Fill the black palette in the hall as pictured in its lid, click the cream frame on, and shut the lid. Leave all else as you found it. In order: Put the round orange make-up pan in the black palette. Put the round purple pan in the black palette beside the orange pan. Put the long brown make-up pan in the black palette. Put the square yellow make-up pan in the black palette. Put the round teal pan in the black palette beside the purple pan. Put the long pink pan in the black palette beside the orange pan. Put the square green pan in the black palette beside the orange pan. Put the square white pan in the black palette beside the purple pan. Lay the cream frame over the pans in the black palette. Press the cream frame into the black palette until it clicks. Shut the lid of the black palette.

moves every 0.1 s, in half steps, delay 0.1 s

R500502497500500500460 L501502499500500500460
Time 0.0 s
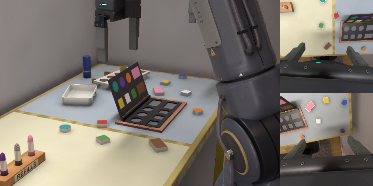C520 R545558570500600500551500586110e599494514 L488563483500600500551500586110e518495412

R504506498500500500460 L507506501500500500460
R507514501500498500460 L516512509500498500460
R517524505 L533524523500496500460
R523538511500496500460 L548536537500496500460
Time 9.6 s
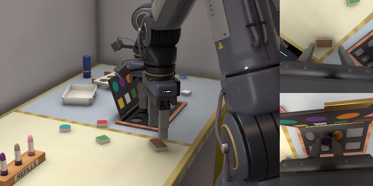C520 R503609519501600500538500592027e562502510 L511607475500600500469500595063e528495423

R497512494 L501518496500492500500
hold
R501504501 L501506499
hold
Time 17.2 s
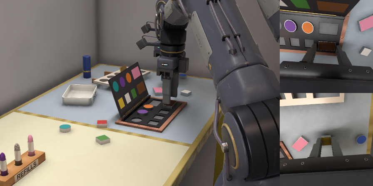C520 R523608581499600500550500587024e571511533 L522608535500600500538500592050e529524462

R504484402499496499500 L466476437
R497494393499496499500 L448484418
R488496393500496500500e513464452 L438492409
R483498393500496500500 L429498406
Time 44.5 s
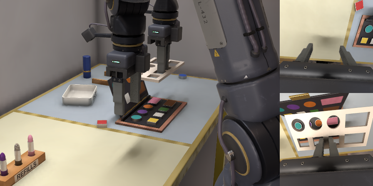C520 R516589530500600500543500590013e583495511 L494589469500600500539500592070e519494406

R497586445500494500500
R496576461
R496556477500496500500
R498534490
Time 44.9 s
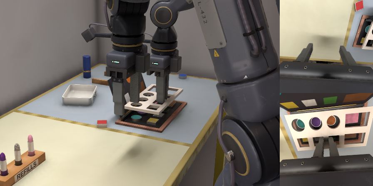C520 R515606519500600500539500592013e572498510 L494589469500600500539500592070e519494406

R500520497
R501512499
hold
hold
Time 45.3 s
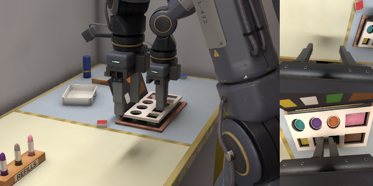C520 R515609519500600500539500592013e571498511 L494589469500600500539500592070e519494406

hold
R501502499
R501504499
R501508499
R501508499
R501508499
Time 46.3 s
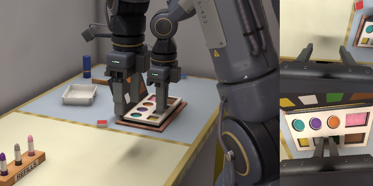C520 R515611519500600500539500592013e570499511 L494589469500600500539500592070e519494406

hold
R501502499
R503500500
hold
R501502499
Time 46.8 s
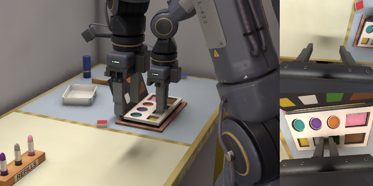C520 R515611519500600500539500592013e570499511 L494589469500600500539500592070e519494406

hold
R500504500
hold
hold
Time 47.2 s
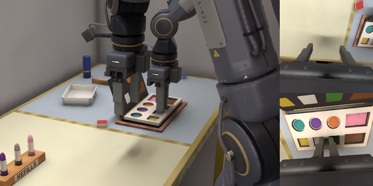C520 R515611519500600500539500592013e570499511 L494589469500600500539500592070e519494406

hold
hold
hold
R501502499
hold
hold
R501502499500500500510
R501502499500500500505
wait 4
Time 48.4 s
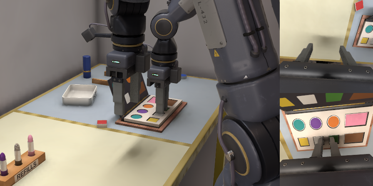C520 R515611519500600500539500592018e570499511 L494589469500600500539500592070e519494406

R501498499
R501490499
R494486503500500500483
R486490509
R479500513
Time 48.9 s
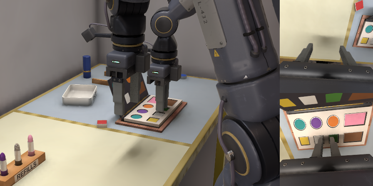C520 R515609519500600500539500592018e571498511 L494589469500600500539500592070e519494406

R476508513
R481510512
hold
R499502501
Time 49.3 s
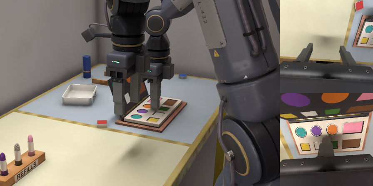C520 R510610522500600499539501592000e567500512 L494589469500600500539500592070e519494406

hold
hold
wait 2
R501506499
R501512499
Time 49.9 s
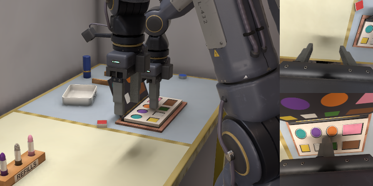C520 R510610522500600500539501592000e567500512 L494589469500600500539500592070e519494406

R501520499
R501524499
R501528499
R501536499
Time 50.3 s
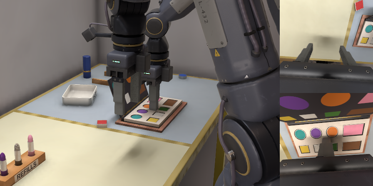C520 R510611522500600500539500592000e566501512 L494589469500600500539500592070e519493406

R503538500500500500500
hold
hold
R503512500
R500488503
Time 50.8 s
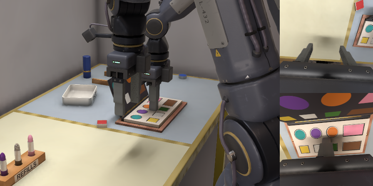C520 R510611522500600500539500592000e566501512 L494589469500600500539500592070e519494406

R496460516
R490434529
R484430537
R479434540
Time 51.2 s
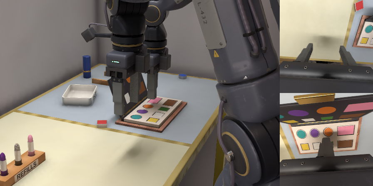C520 R508601527500600500539500592000e570499513 L494589469500600500539500592070e519494406

R473436543
R470440543
R467444543
R463448545
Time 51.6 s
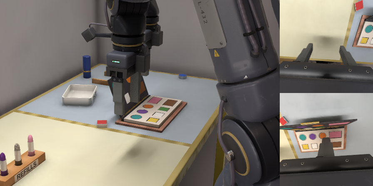C520 R502588537500600500539500592000e570500514 L494589469500600500539500592070e519494406

R448464541
R436486533
R443512523
R465530514
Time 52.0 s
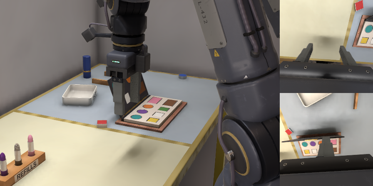C520 R490583544500600500539500592000e560506517 L494589469500600500539500592070e519494406

R489536503
R508534494
R525522488
R535506486
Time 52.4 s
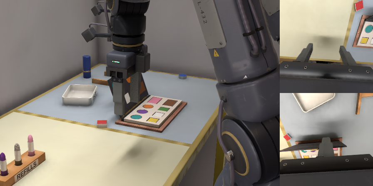C520 R490590544500600500539500592000e559507517 L494589469500600500539500592070e519494406

R546494480
R557494477
R568500471
R573510469
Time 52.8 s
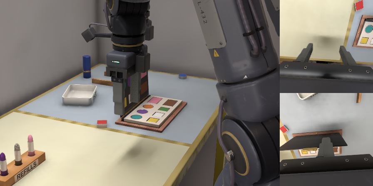C520 R501589540499600500539500592000e569501515 L494589469500600500539500592070e519494406

R574524468
R568538471
R561552473
R550560479e515492492
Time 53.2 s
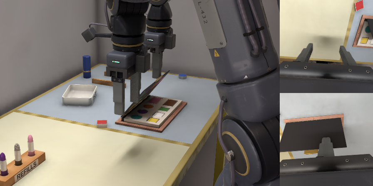C520 R515596534499600500539500592000e578497514 L494589469500600500539500592070e519494406

R538562483
R525560488
R515550492
R508538497
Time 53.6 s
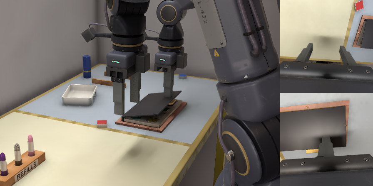C520 R521607531500600500539500592000e576498514 L494589469500600500539500592070e519494406

R504528498
R501524499
R501524499
R501526499
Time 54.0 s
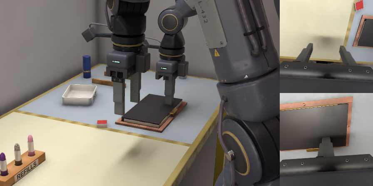C520 R521610531499600500539500592000e574499515 L494589469500600500539500592070e519493406

R501528499
hold
hold
R501508499
R501488499500500500540
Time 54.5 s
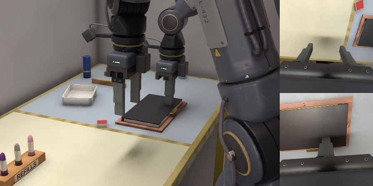C520 R521610531499600500539500592000e574499515 L494589469500600500539500592070e519494406

R501476499500500500540
R503466500500500500540
R504452504500500500540
R510440512501500501540
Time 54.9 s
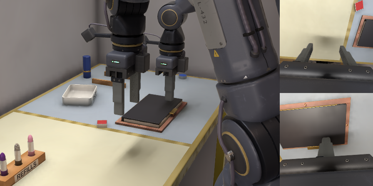C520 R521606531500600500539500592002e577498514 L494589469500600500539500592070e519494406

R522438532501500501540
R536446553500500500540
R545452567499500499540
R543462565500500500540
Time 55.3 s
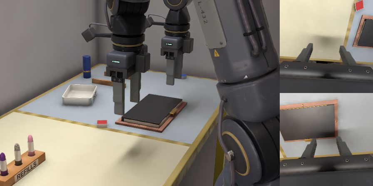C520 R526593539500600500539500592067e589495513 L494589469500600500539500592070e519494406

R536472553500500500536
R524484533
R513492515
R504498504
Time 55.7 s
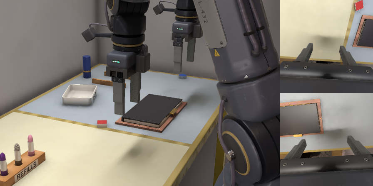C520 R533587549500600500539501592110e593494514 L494589469500600500539500592070e519494406

hold
hold
hold
hold
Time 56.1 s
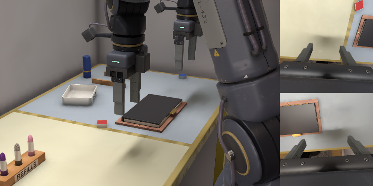C520 R533587549500600500539500592110e593494514 L494589469500600500539500592070e519494406

hold
hold
hold
hold
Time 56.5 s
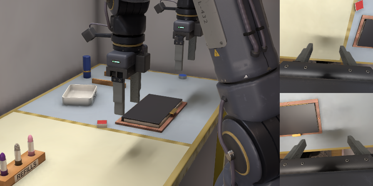C520 R533587549500600500539500592110e593494514 L494589469500600500539500592070e519494406

done
